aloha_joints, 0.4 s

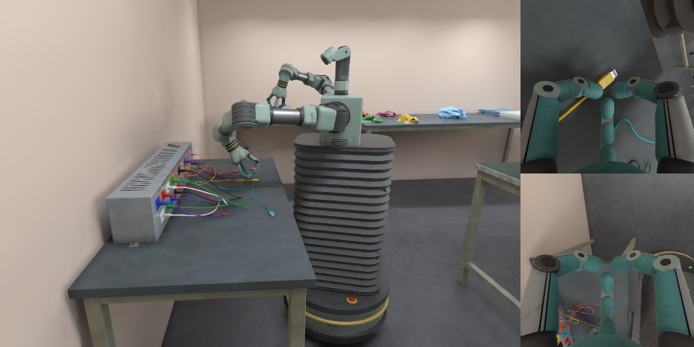R joints 143 72 -116 119 -124 116 24, 423 -412 267, 36 -13 -93, -87 31 -38, 13, tips 0 -14 132, 12 7 132, -13 8 133. L joints 99 34 -117 94 -82 96 -147, 403 165 31, -52 -13 -84, -82 -21 54, 13, tips 0 14 133, 13 -7 132, -12 -7 132. Torso joints 279. Base. Camera 11 1543 487, 24 -92 -30, -97 -24 -2
[1.720, 0.587, -2.051, 1.634, -1.428, 1.676, -2.562, 0.09, 0.000, 0.014, 0.133, 0.013, -0.007, 0.132, -0.012, -0.007, 0.132, 2.502, 1.260, -2.027, 2.085, -2.160, 2.032, 0.423, 0.09, 0.000, -0.014, 0.132, 0.012, 0.007, 0.132, -0.013, 0.008, 0.133, 0.279, 0.000, 0.000, 0.000]

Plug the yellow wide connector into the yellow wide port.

[1.687, 0.567, -2.058, 1.630, -1.453, 1.648, -2.574, 0.09, 0.000, 0.014, 0.133, 0.013, -0.008, 0.133, -0.012, -0.007, 0.132, 2.503, 1.260, -2.027, 2.084, -2.160, 2.032, 0.423, 0.09, 0.000, -0.015, 0.132, 0.012, 0.007, 0.132, -0.012, 0.008, 0.133, 0.279, 0.000, 0.000, 0.000]
